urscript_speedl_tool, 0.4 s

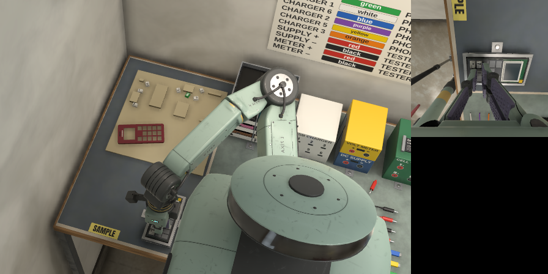R -37 1480 609, -2 100 -2, 27 2 96, 9. Base. Camera 1525, 5 86 51, 100 -5 0

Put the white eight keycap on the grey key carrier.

speedl(in_tool([0.000, 0.000, 0.000, 0.00, 0.00, 0.00]), a=5)
rq_move(226)
set_base([0.000, 0.000, 0.000])
